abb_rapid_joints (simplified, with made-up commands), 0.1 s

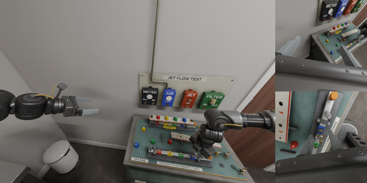R joints 88 65 -114 129 -70 -16 47, 349 -393 97, 0 0 -100, -97 -25 0, 41. L joints 63 54 -37 125 -64 -4 -82, 535 181 387, 48 -73 -49, -83 -56 1, 110. Torso joints 797. Base. Camera 138 -12 713, 83 -11 -55, -14 -99 0
T_ROB_R: MoveAbsJ [88.0,65.0,-113.6,128.9,-70.1,-16.4,46.7], v10, fine, tool0;
T_ROB_R: g_MoveTo 41.0;
T_ROB_L: MoveAbsJ [63.2,53.5,-37.3,125.4,-63.5,-4.3,-82.4], v10, fine, tool0;
T_ROB_L: g_MoveTo 110.0;
Set_torso [797.0];
Set_base [0.0,0.0,0.0];

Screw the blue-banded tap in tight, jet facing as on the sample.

T_ROB_R: MoveAbsJ [87.9,63.1,-113.6,130.5,-70.6,-17.0,45.3], v80, fine, tool0;
T_ROB_L: MoveAbsJ [63.2,53.6,-37.2,125.4,-63.5,-4.2,-82.4], v10, fine, tool0;
